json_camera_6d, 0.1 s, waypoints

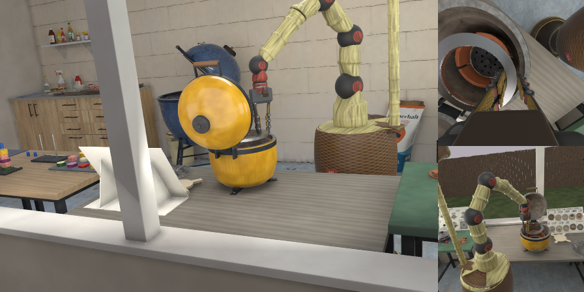R 195 -74 1932, 10 97 22, 97 -14 18, 26. Base. Camera 671, -11 -96 -25
{"arm": {"position": [0.195, -0.074, 1.932], "rotation": [-0.208, -0.200, 0.958, 0.973, -0.143, 0.181], "gripper": 0.026}, "base": [0.000, 0.000, 0.000]}

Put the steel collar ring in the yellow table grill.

{"arm": {"position": [0.189, -0.058, 1.953], "rotation": [-0.226, -0.225, 0.948, 0.968, -0.160, 0.193], "gripper": 0.001}, "base": [0.000, 0.001, 0.000]}
